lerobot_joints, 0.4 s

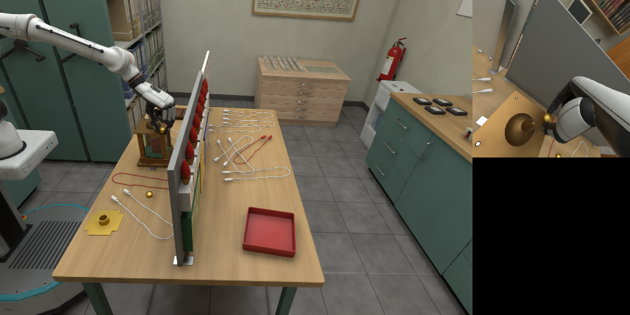R joints -2 20 90 -20 41 -4, 744 12 193, -3 -9 -100, 100 -1 -3, 9, tips 19 44 177, 23 86 178, 9 62 100, -14 57 89, -30 58 80. Torso joints 471. Base. Camera 993 -990 753, 5 82 -57, 100 -2 6
{"j1.pos": -1.6, "j2.pos": 19.8, "j3.pos": 89.9, "j4.pos": -20.1, "j5.pos": 40.8, "j6.pos": -3.9, "grip.pos": 7, "thumb_x.pos": 19.1, "thumb_y.pos": 43.7, "thumb_z.pos": 176.7, "index_x.pos": 22.9, "index_y.pos": 86.2, "index_z.pos": 178.2, "middle_x.pos": 8.5, "middle_y.pos": 62.2, "middle_z.pos": 100.1, "ring_x.pos": -14.0, "ring_y.pos": 57.5, "ring_z.pos": 89.1, "little_x.pos": -30.3, "little_y.pos": 57.8, "little_z.pos": 80.1, "t1.pos": 470.6, "forward.pos": 0.0, "left.pos": 0.0, "turn_left.pos": 0.0}

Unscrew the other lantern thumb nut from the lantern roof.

{"j1.pos": -1.6, "j2.pos": 19.8, "j3.pos": 89.9, "j4.pos": -20.1, "j5.pos": 40.8, "j6.pos": -4.0, "grip.pos": 0, "thumb_x.pos": 12.8, "thumb_y.pos": 59.8, "thumb_z.pos": 173.6, "index_x.pos": 30.7, "index_y.pos": 71.5, "index_z.pos": 173.9, "middle_x.pos": 8.4, "middle_y.pos": 62.3, "middle_z.pos": 99.4, "ring_x.pos": -14.1, "ring_y.pos": 57.5, "ring_z.pos": 89.1, "little_x.pos": -29.9, "little_y.pos": 57.9, "little_z.pos": 80.2, "t1.pos": 470.5, "forward.pos": 0.1, "left.pos": 0.1, "turn_left.pos": 0.0}
